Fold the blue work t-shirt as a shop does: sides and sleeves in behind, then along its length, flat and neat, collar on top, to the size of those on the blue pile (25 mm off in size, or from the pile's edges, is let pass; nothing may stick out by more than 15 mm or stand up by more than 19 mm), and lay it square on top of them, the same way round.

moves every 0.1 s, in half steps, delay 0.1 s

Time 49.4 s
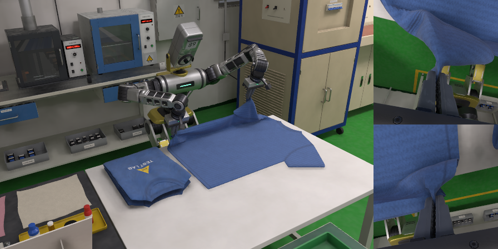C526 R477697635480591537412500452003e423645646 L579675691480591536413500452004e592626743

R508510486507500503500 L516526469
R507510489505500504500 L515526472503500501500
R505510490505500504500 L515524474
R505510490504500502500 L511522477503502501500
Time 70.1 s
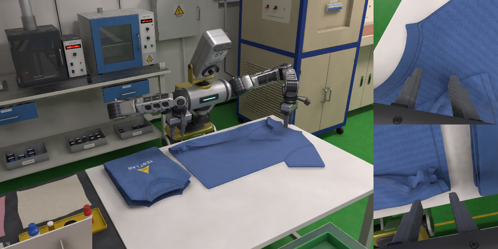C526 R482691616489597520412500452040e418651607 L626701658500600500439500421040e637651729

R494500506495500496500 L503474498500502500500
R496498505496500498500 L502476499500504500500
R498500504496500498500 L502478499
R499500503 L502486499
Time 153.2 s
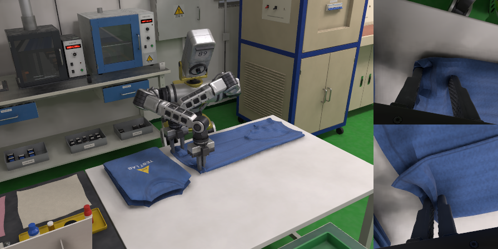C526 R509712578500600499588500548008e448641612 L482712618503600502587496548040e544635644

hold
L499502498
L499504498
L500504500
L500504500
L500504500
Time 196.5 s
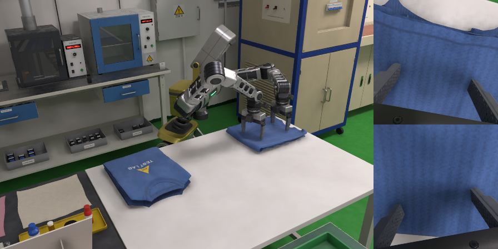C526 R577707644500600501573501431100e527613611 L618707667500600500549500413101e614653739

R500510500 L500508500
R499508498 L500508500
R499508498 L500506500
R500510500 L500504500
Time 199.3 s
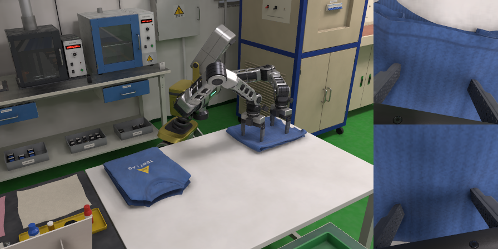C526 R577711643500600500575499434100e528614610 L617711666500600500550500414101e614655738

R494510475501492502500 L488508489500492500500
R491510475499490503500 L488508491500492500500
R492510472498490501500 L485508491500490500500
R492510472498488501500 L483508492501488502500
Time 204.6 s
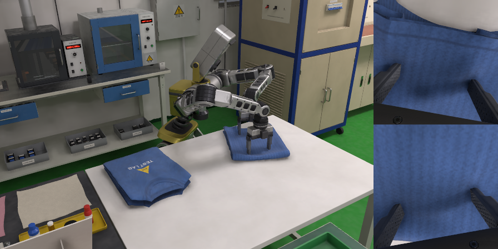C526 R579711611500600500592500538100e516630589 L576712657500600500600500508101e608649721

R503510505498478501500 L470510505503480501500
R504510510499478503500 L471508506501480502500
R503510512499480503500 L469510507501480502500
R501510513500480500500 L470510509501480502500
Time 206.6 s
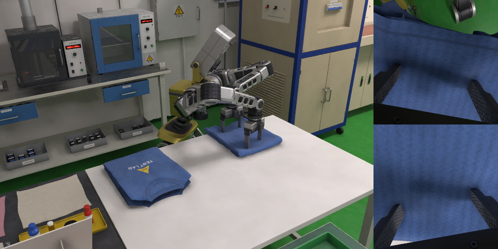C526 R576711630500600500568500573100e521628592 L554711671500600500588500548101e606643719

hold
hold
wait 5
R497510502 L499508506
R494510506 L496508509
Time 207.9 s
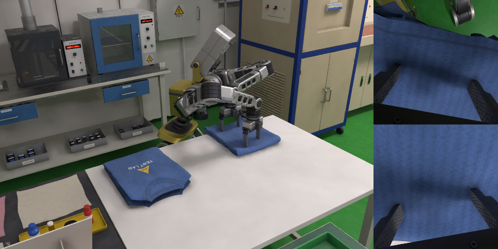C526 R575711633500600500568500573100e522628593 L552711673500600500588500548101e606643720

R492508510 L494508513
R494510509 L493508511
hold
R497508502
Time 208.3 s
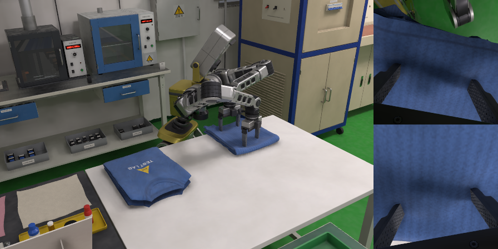C526 R574711634500600500568500573100e522627593 L551711675500600500588500548101e606643720

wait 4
R498504501 L498504504
R498492501e506486501 L498492504e502488499
R498476501e506468501 L498476504e502470499
R498460501e503456501 L499460503e500458500
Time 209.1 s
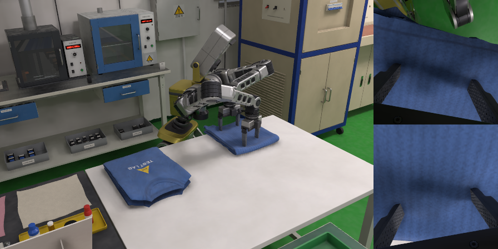C526 R573710635499600500568500573100e522624594 L551710675500600500588500548101e606640720

R500448500e497454499 L500448500e499454503
R500448500e496454500 L500448500e499454503
R499456498e498458501 L500454500e500458500
R499462498e500460500 L500460500e500460500
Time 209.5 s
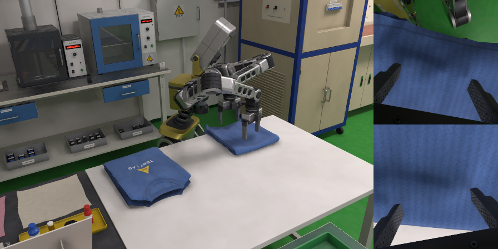C526 R573700635499600500568500573100e522616594 L551700676500600500588500548101e606632721

R500462500e502460499 L499462498e499460498
R500460500e502460499 L500460500e499458498
R500458500e502458499 L500458500e500458500
R500456500e500456500 L500458500e500458500
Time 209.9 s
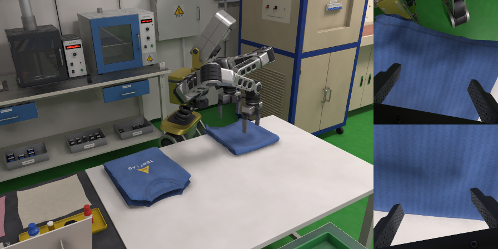C526 R573692635499600500568500573100e522608594 L551692676500600500588500548101e606623720

R500458500e501456502 L500458500e500458500
R500466500e504460500 L500466500e501460497
R500480500e507470500 L500480500e501472497
L500494500
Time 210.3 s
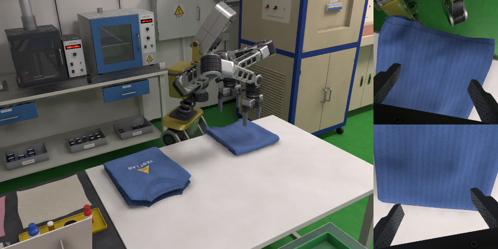C526 R573683634499600500568500573100e522598594 L551683676500600500588500548101e606614720

hold
hold
hold
hold
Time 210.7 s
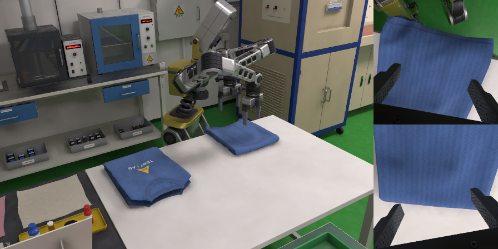C526 R573682634499600500568500573100e522597594 L551682676500600500588500548101e606613720

B500500499
B499500494
B497500485
B496500475
B494500466
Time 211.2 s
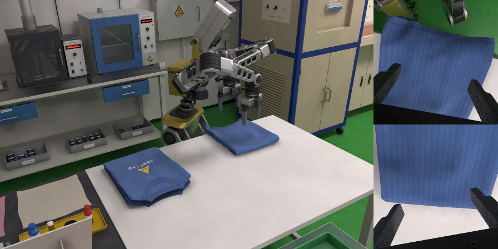C526 R571682633499600500569501572100e520597594 L550682675500600500589500546101e606613718

L499500498 B493500459
B491501451
B490501444
R499500498 B489501437
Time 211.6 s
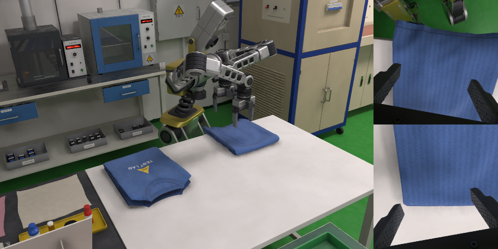C526 R560682628499600500578500563100e504597594 L543682671500600500594500535101e604613708

B489500431
B488501426
B487501423
B486501420
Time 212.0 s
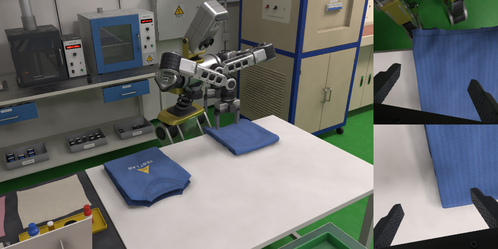C526 R539682621499600501589500546100e477597599 L532682667500600501599500516101e599613690

B486501418
R498500501 B486501417
B486501417
B486501418
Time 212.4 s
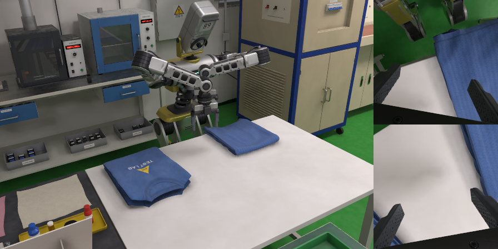C526 R512682619500600501597500523100e447597613 L517682665500600501600500491101e587613672

B486501420
B487501424
B488501428
B489501432
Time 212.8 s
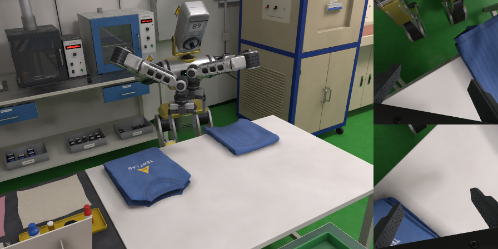C526 R486682623500600501600500500100e422597633 L502682667500600501595500468101e572613657

B489501438
B490500445
R502500499 B492500452
B494500460
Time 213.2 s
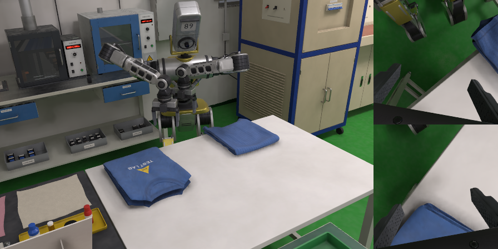C526 R468682631500600501598500481100e406597652 L491682671500600500587500451101e558613648

R502500499 B495500468
B496500477
B497500486
R502500499 L502500499 B498500496
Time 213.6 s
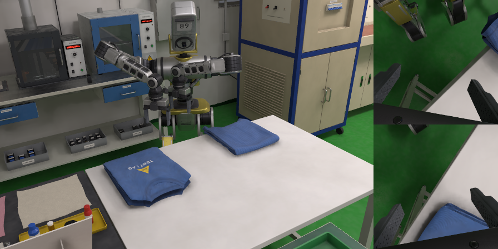C526 R458682636500600501596500471100e399597663 L485682674500600500582500442101e549613644

B495500508
B487500523
B477499537
R502498503 B469499550
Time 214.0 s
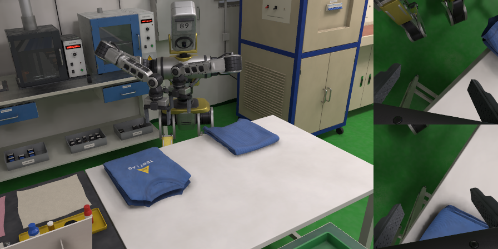C526 R460682637500600501596500473100e401597664 L486682676500600501583500444101e551613647

R503498501 L501500502 B462498561
B458498568
R501500502 B456497572
B455497574
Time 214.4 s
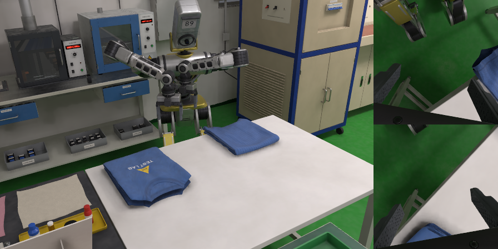C526 R476682648500600501600501490100e412597664 L495682691500600501591500459101e563613674

L500500500 B456497572
B460497566
B466498557
B473499546
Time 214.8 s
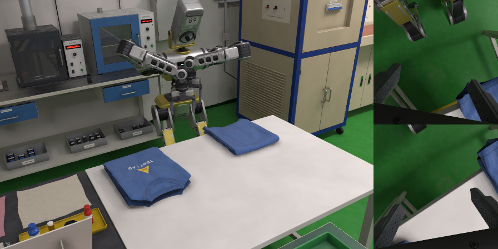C526 R491682666499600500599501511100e426597667 L500682711500600500598500479101e571613709

L499500498 B481499532
R499500498 B490499517
hold
R498502497
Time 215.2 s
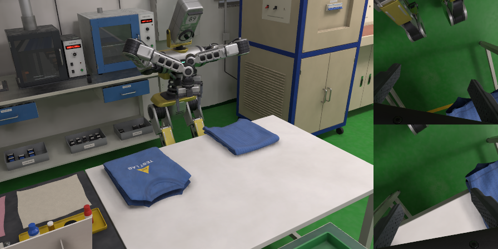C526 R496682675499600500598500522100e431597670 L501682721500600500599500490101e572613726

hold
hold
hold
hold
L494502501502500503500
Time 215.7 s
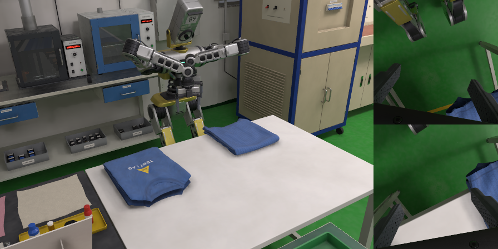C526 R496682674499600501598500521100e431597669 L501682721500600500599500489101e572613726

L486504504504502510500
L476504508506502517500
L466504509507504526500e518524503
L455504511509504534500e521532503
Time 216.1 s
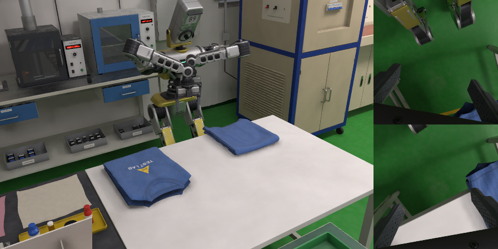C526 R496682674499600501598500521100e431597669 L498683722491599504599510488101e573615726

L447502514511504540500e524542504
L440494514512502546500e525550506
L434486511512500554500e527556509
L430478506509498560500e533564515
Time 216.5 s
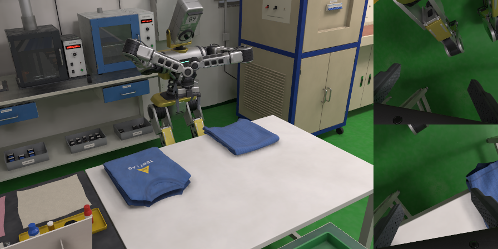C526 R496682674499600501598500521100e431597669 L484682724456589512588546489101e579627727

L433468499507496564500e532574518
L437456490506492567500e534582524
L445446480504484571500e532584532
L458442467502478572500e531584539
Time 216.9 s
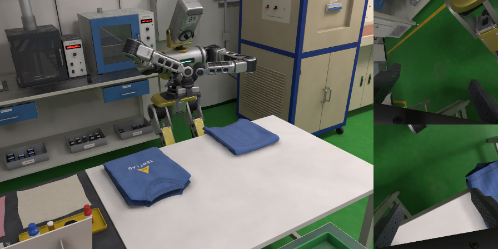C526 R496682674500600501598500521100e431597670 L472675723422562512562578494101e584639730

L476438454500470573500e527584547
L495440439498462569500e525588555
L518446430496454566500e519584561
L541458423496448561500e517580569
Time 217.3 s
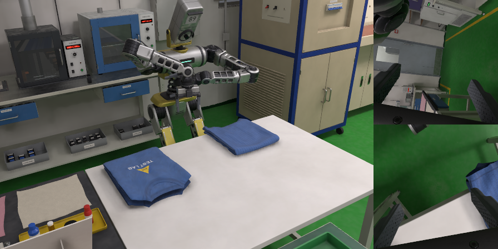C526 R496682674499600501598500521100e431597669 L468662712402515490515599502101e590657740

L564472418496440554500e513574574
L587492416498434546500e509568579
L603512424501430539500e507562583
L618532436505426530500e503554585
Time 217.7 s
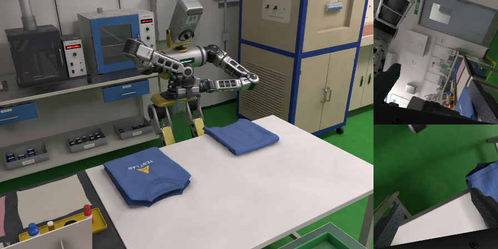C526 R496682674500600501598500521100e431597669 L484657695417479448477597496101e592672755

L629550450508424521500e502544586
L635564468511424514500e499536585
L636576488514426508500e497528582
L634584507517430501500
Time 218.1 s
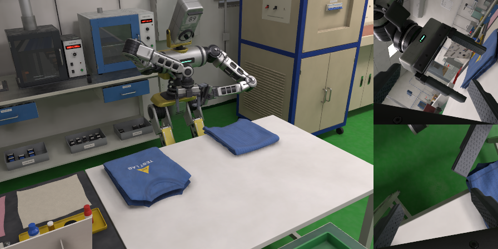C526 R496682674500600501598500521100e431597669 L511669686461474412469594486101e593682774

L625584524518434496500
L618582538521438492500
L607578551523444488500
L595572559523450488500
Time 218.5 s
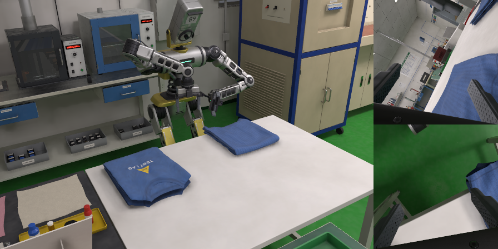C526 R496682674499600501598500521100e431597669 L538687693505489401479597488101e591685790

L582562560523454488500
L569552558520460487500
L558542556519468488500
L547532549515474491500
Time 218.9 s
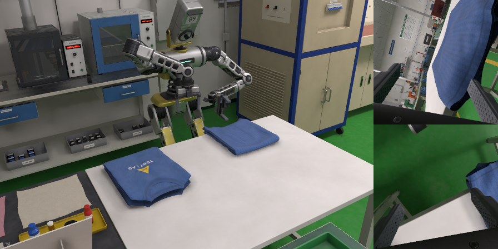C526 R496682674499600501598500521100e431597669 L556701708538504407492600501101e590684803

L536524539512480493500
L524516527508486495500
L513510518505492497500
hold
